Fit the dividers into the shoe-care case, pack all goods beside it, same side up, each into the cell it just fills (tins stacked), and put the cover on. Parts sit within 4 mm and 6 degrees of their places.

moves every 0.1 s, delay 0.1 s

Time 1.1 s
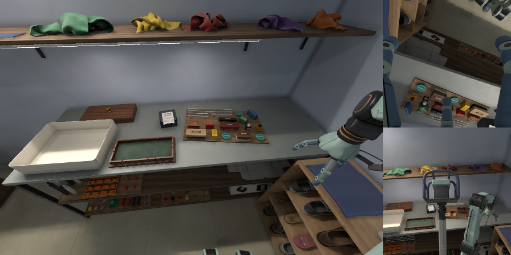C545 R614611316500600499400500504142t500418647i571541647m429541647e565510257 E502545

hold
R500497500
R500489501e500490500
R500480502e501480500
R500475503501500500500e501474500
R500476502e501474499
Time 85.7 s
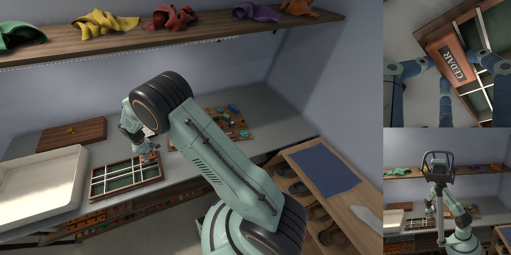C553 R437674337501600498436500423044t500473644i535518647m479508644e485546305 E481553

hold
R500500499
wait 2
Rt500503499i490493498m505501499
Rt500501500i500500501m501500500
Rt500498500i502501500m498501500
Rt500496500i503502499m496503500
Rt500488501i507504499m486511502
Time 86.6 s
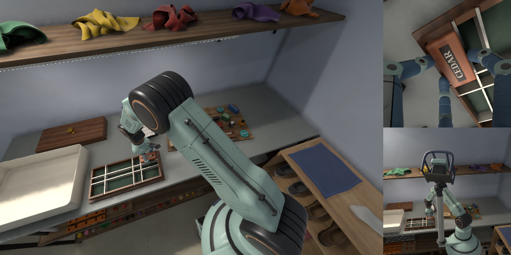C553 R437674336501600498437500423047t500471645i537520648m478507644e485546305 E481553

Rt500488501i507505499m484514502
Ri501502500m486513502
Rt500495501i496499500m495506501
Ri495498500
Rm501499500
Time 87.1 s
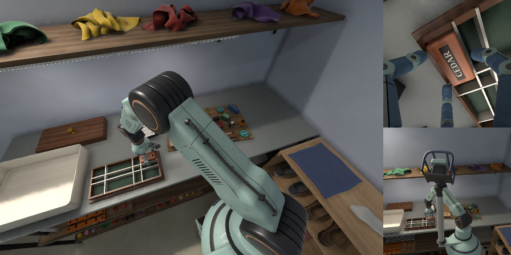C553 R437674336501600498437500423073t500458646i540523647m462522646e485546305 E481553

hold
hold
R500495500t500496500i502502500m497502500
R500485500
R510480506i502501500
R527481517500501500500t500499500m499501500
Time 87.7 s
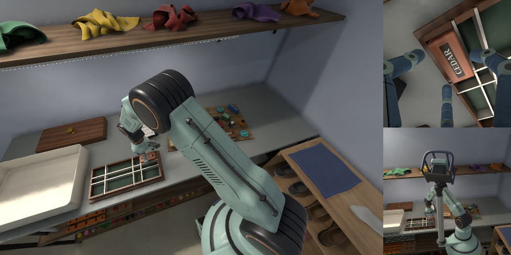C553 R437671336501600499437500423075t500454646i539523647m460523646e486544304 E482553

R542485526500502500500
R548492530500503500500
R550497532500503500500t500501500m501500500
R552498533501503499500
R553498533501503499500
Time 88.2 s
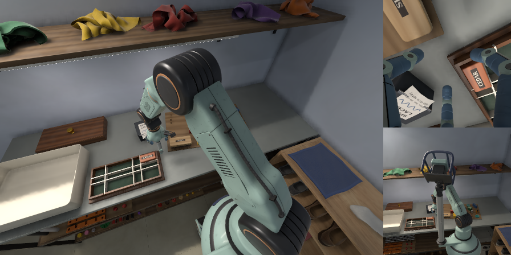C553 R459664350500600498434499425077t500453646i540523647m460523646e499536310 E481553

R552498533500503500500
R551498532500503500500
R551497532501503499500
R551497532501503499500
R552498533501503500500
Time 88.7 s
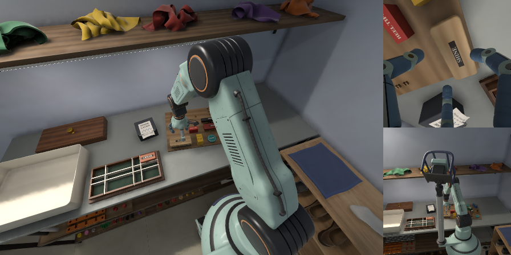C553 R487663368500600499430499429076t500454647i540523647m460523646e515534319 E481553

R551498532501503500500
R552497533500503499500
R551498532500503499500
R550498531501503500500
R542498526501503500500
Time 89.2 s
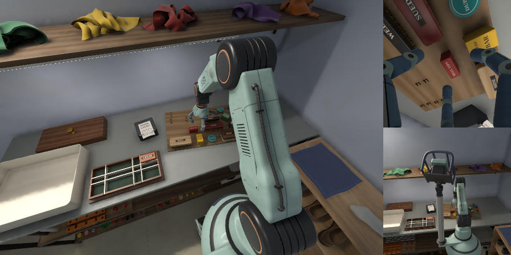C553 R516662386500600499426499433076t500454647i540523647m460523646e530537327 E482553

R531499519
R518499511
R506500504
R501500501
hold
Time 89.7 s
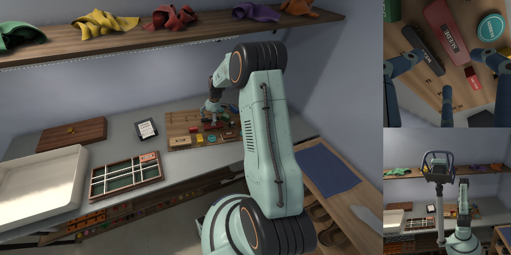C553 R530661395499600499424499435076t500454647i540523647m460523646e538540331 E481553

R500500500500501500500
hold
hold
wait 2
R499500501
hold
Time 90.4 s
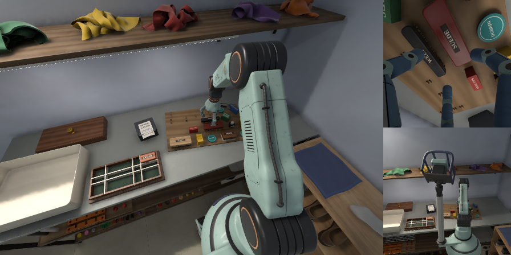C553 R530661395500600500423499436076t500454647i540523647m460523646e538540331 E481553

hold
hold
R505508498
R510518497
R513528496
R512532496
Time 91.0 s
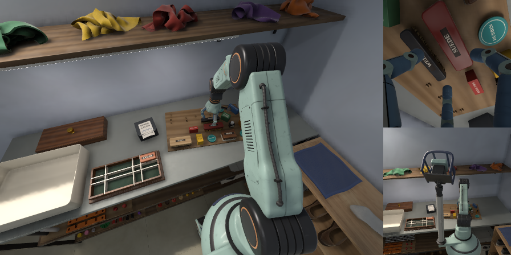C553 R532665395500600499423499436076t500454647i540523647m460523646e539542332 E482553

R507526497
R503517499
R500508500
hold
hold
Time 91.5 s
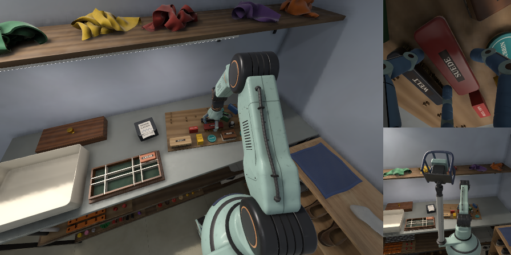C553 R535677393499600499423499436076t500454647i540523647m460523646e540548336 E482553

hold
R501500500
R502500500t500505500i496498500m504497500
hold
Rt500505500i495498500m504497500
Rt500505500i495497500m504498500
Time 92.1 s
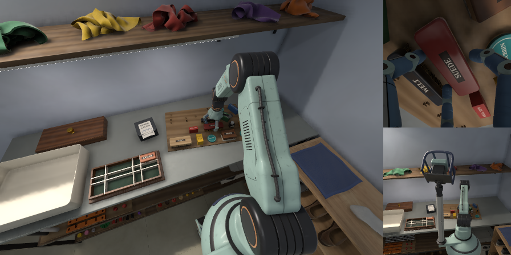C553 R535677393499600500423499436070t500458647i538522647m463522646e540548336 E481553

Rt500505500i495497500m504498500
Rt500505500i495497500m504498500
Rt500505500i495497500m504497500
Rt500499500i500500499m504498500
Rt500499500m505498500
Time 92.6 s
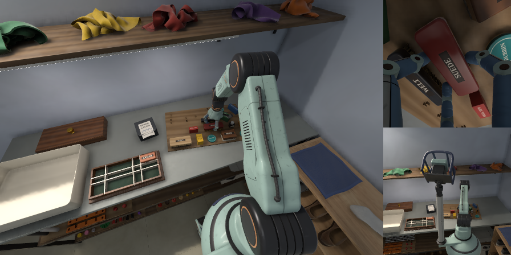C553 R535677393499600500423499436058t500464647i533519647m467518647e540548336 E481553

Rm505498500
Rm505498500
Rt500501500m502500500
Rt500506499i492496499m507497498
Rt500511497i486492496m512494495
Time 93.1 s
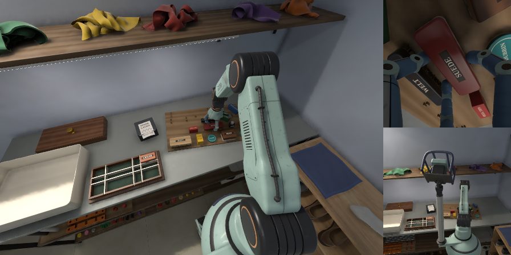C553 R535677393499600500423499436057t500463647i535520646m472516647e540548336 E481553

R500498500t500512496i483490495m515492494
R500490500i484491495
R500480499t500509498i481489495m513497497
R498469498m511500497
R493463496i482489495m511502498
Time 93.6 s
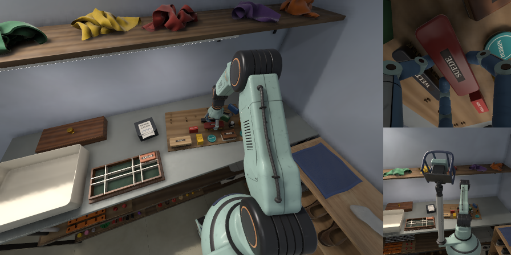C553 R535672393499600500423499436045t500472645i534519646m477508644e540545334 E481553

R475473487500499500500t500505498
R457489478m511503497
R448498474500499500500
R446499473500498500500
R446500472499498500500
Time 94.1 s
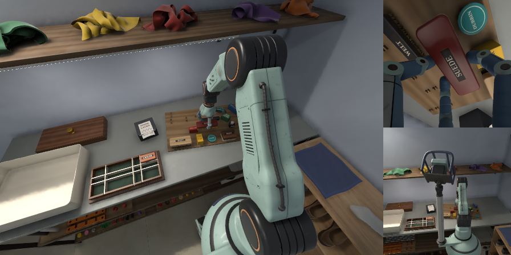C553 R519662385500600500424500435044t500473645i534519647m478508644e532535326 E482553

R446501472499498500500i481489494m511504497
R446500473
R446500473500498501500
R447500473
R446500472499498501500t500504499m511505497
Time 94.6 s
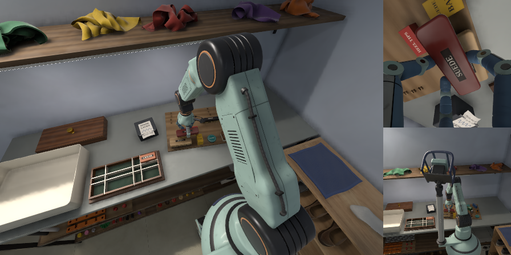C553 R490662370500600500427501432044t500473644i535519647m479509644e517533319 E482553

R445500472
R446500473499499501500
R447500473500498501500
R447500473500498500500
R446500472
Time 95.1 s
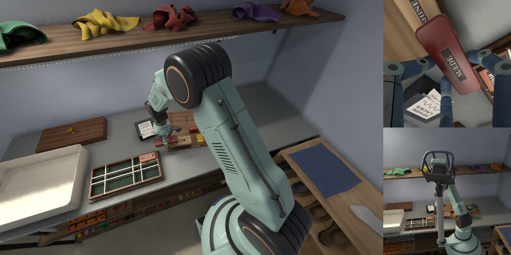C553 R460662354500600500429500430044t500473645i535519647m479510644e501536311 E482553

R446500472499498501500
R446500472t500505498m509497496
R446500473500498501500
R447500473
R446500472500498501500m510501497
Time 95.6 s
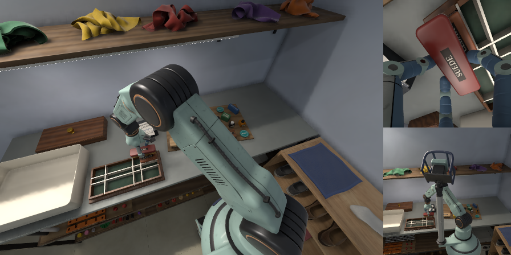C553 R430662339500600500431500428043t500473645i535519647m479508644e486543303 E482553

R448500473
R452500475499499500500
R463500481
R475500487500499501500
R489500494
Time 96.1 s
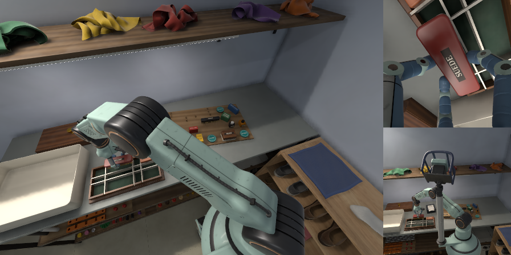C553 R404662325501600500433500426043t500473644i534520647m479507644e472556295 E481553

R497500499i482488494m510503497
hold
hold
R499504502498498499500
R498509503497496497500
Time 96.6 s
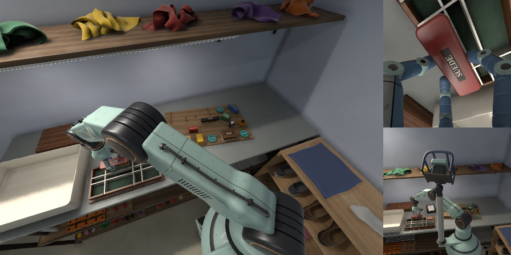C553 R401662324500600500433500426043t500473644i535519647m479508644e471557294 E481553

R498513503497497497500
R499513502i481488494m510504498
R500507501
hold
hold
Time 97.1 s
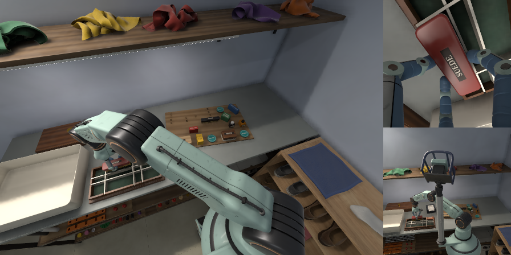C553 R400668325503600496436499423043t500473644i535519647m479508644e469565296 E482553

hold
R500500500
R500501500500501501500
R501502500
R500503500500501501500
R500504500
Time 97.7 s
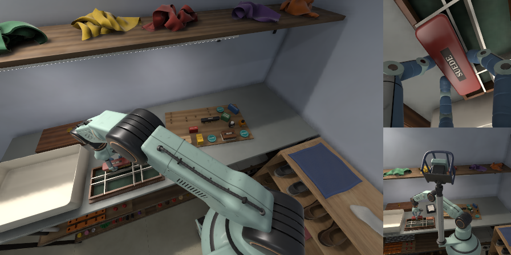C553 R400668325502600496435498424043t500473644i535519647m479508644e469564296 E481553

R500504500
R501504500
R501504499t500505498i481487494m511505497
R500505499
R500504500
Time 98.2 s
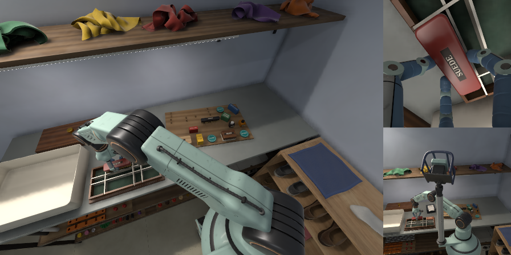C553 R400671325502600496435498424043t500474644i536519647m480509644e469565296 E481553

R500504500i479490494m508498497
R500504500
R499504500
R499504500
R500503500
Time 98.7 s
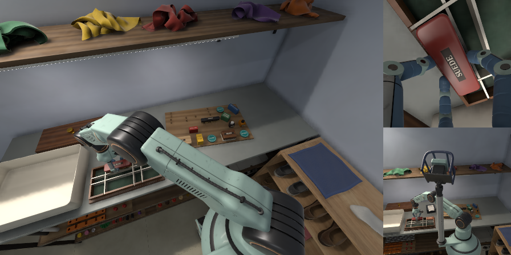C553 R400673325502600496435498424043t500474644i535520647m479507644e468567296 E481553

hold
hold
R500501500t500504499i486491496m507500498
Rt500501499i495497499m503500499
R500500500t500499500i501501500m499501500
Rt500497500i503502500m497502500
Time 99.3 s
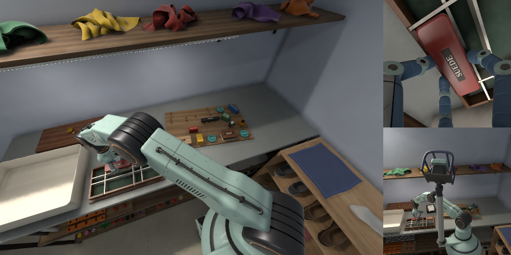C553 R400674325502600496435498424043t500473644i535520647m479507644e468568296 E481553

Rt500495500i504502500m496503500
Rt500486501i507504499m485512502
Rt500488502i504502499m487511502
Ri499500500m491509502
R500498500t500494501i498499500m493506501
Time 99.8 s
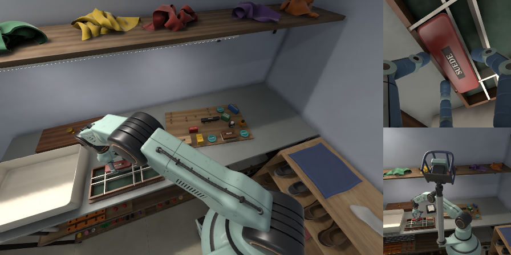C553 R400674325502600496435498424066t500461645i542524647m467516645e468568296 E481553

R500488500m495504501
R500477500t500496500m497503500
R501471500
R501474500
R500484500
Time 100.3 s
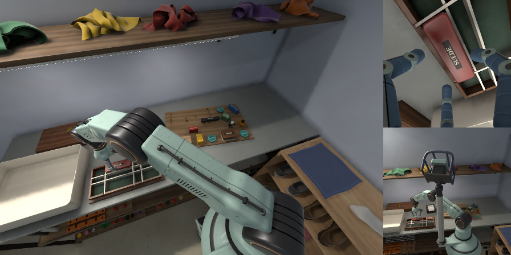C553 R400665325502600496435498424075t500454646i540523647m461522646e470562296 E481553

hold
hold
hold
R509500504t500506500i495497499m505497500
R521500508500501500500t500501500i498499499m502499500
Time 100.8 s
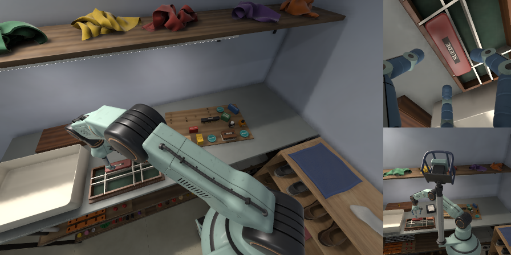C553 R401662325502600496435498424075t500454646i540523647m461523646e470560295 E481553

R535499514500502500500t500505499i493496499m507496499
R547499519500502500500t500505500i496498500m504498500
R554500521501503500500i496498501m504498501
R557500522501503500500t500504501i497498501m504498501
R556499521501503500500t500504500i496498500
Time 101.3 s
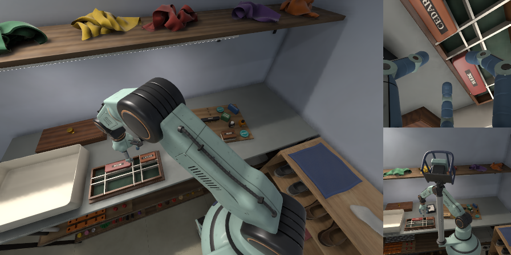C553 R424661334501600497432498427060t500462646i533519647m467519647e481547300 E482553

R555499521t500504499i494497498m506497498
R555500522500502499500t500501500i499499500m501499500
R556500522501503499500t500504499i495497499m506496498
R556500522501503499500t500499501i501500501m499500501
R555499521501503499500t500500501m498501501
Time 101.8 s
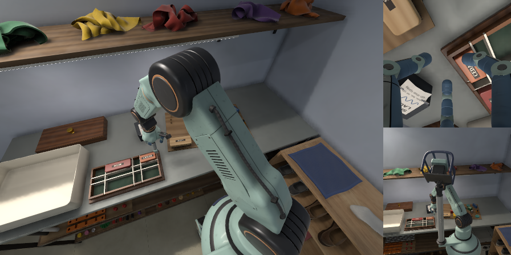C553 R455661346500600498428499430048t500467646i528516646m473515646e497535307 E482553

R556499522501503500500m497502501
R555500521501503500500
R557500522
R556500522501502499500
R555499522501503499500
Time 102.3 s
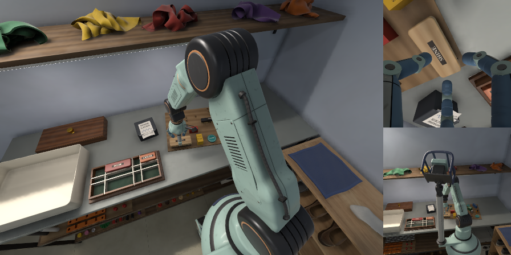C553 R485661358499600499425499434052t500466647i529517647m470517647e513530313 E481553

R552499520501503499500
R540500515500502500500
R527500510500501500500
R512500505
hold
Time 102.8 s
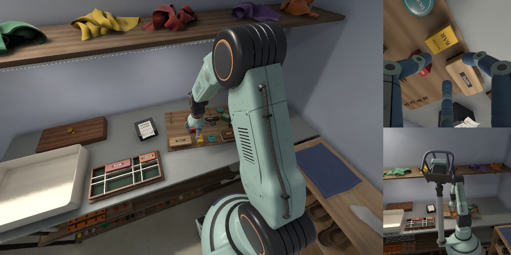C553 R507661366499600499423499437052t500466647i529517647m470517647e525528317 E481553

hold
R505509498
R511518497
R514527496
R514531497
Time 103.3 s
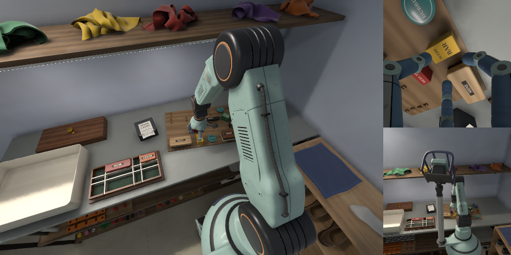C553 R510666366499600500423499437052t500466647i529517647m470517647e526530319 E482553

R509527498
R503517499
R500508499
hold
hold
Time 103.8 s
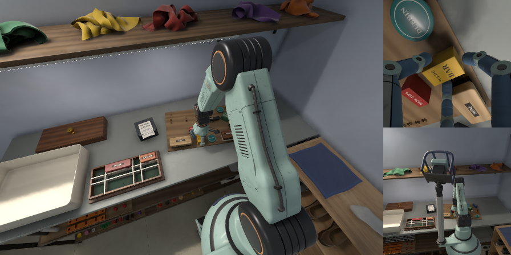C553 R513676365499600499423499437052t500466647i529517647m470517647e526537325 E482553

hold
R499500501
R498500501t500506500i495498500m505497500
hold
Rt500506500i495497500m505497500
Rt500506500i496497500m505497500
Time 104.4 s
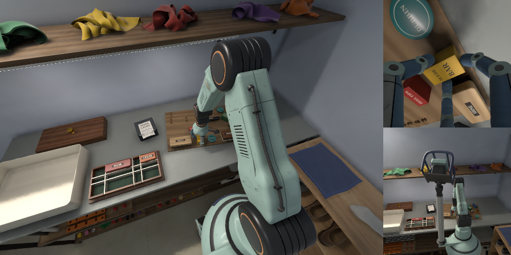C553 R513676365499600500423499437043t500471647i526515647m474515647e526537325 E482553

Rt500506500i496497500m505497500
Rt500503498i496498498m504498498
Rt500507497i491495496m509495496
Rt500510495i487492494m513492494
R500498500
R500490500t500510496
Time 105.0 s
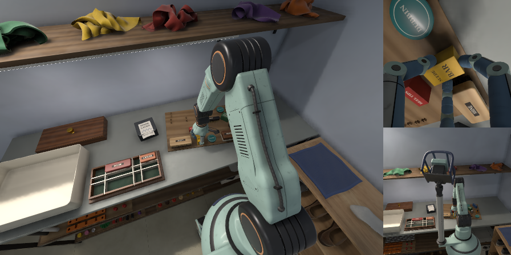C553 R513676365499600500423499437037t500474647i523514646m477514646e526537325 E481553

R499480500
R497469498i489493496
R492464494500499500500
R476475482500498500500
R459490471500498500500
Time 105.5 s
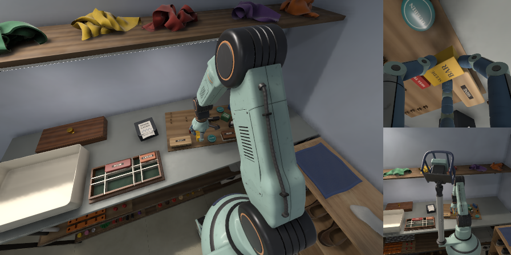C553 R511664364499600500423499436037t500474646i523514646m477514646e527529318 E481553

R450498465500498500500
R450500464499497500500
R450501464499497500500
R450501464499498500500
R450500464500498501500m511491495
